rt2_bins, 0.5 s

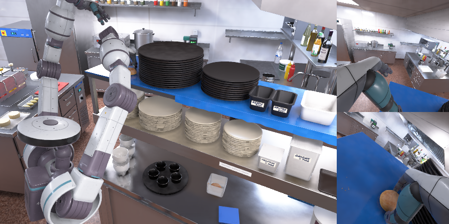R 586 304 763, 4 -15 -99, 98 22 0, 39, tips 21 17 153, 22 99 154, 8 54 89. L 553 531 1022, 51 -36 -78, -59 -81 -1, 119, tips 21 14 152, 30 -130 154, 6 -130 154. Camera -107 -1055 1327, 51 70 -49, 81 -58 1

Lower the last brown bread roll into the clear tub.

0 123 126 149 128 128 128 180 128 129 128 128 127 128 128 128 127 128 128 128 128 128 128 0 128 128 128 128 128 128 128 128 128
